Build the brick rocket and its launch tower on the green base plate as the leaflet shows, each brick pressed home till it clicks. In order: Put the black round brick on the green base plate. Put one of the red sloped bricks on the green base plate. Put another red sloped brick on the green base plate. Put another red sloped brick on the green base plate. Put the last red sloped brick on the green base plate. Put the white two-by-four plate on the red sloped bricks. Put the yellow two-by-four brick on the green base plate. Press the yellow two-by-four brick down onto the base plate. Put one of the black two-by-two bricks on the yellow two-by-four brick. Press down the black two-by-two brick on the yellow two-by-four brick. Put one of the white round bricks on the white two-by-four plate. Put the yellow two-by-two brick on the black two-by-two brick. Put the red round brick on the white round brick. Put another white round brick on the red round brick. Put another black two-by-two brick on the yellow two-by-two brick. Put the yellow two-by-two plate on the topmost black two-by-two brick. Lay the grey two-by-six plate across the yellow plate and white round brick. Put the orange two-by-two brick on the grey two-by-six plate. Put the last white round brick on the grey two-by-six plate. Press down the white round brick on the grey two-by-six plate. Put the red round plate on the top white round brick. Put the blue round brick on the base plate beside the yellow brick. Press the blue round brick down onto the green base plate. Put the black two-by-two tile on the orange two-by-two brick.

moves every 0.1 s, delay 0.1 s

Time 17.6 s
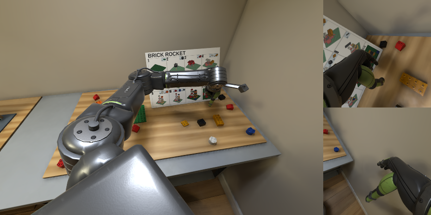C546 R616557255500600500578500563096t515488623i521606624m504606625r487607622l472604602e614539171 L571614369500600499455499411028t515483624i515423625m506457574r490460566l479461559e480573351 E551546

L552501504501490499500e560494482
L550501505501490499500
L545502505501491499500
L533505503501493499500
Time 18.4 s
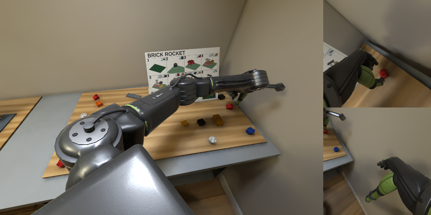C546 R616557255500600500578500563096t515488623i521606624m504606625r487607622l472604602e613539171 L602617372500600499477500403028t515483624i515423625m506457574r490460566l479461559e519570334 E551546

L498500500
hold
hold
L498499500
L497499500
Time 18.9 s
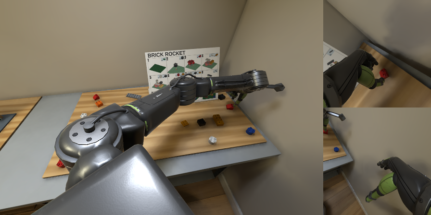C546 R616557255500600500578500563096t515488623i521606624m504606625r487607622l472604602e614539171 L602618372500600500477500403028t515483624i515423625m506457574r490460566l479461559e519570334 E551546

hold
hold
hold
L497508499
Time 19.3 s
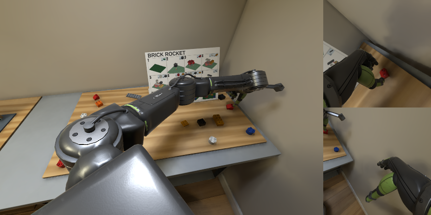C546 R616557255500600500578500563096t515488623i521606624m504606625r487607622l472604602e614539171 L601618372500600500476500403028t515483624i515423625m506457574r490460566l479461559e519571335 E551546

L495517499500500501500t501496500i500504500
L496519499
L498516500t500496500i500504500
L499509500t500497500i500504500
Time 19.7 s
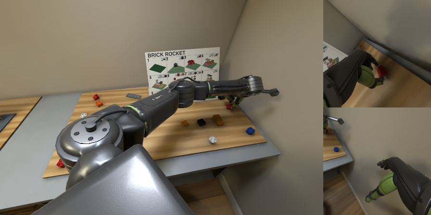C546 R616557255500600500578500563096t515488623i521606624m504606625r487607622l472604602e614539171 L600625372499600500476499403023t515480624i515427625m506457574r490460566l479461559e518574334 E551546

Lt500497500i500504500
L499499499t500497500i500504500
L498497499t500497500i500504500
L496489500500502500500t500497500i500504500
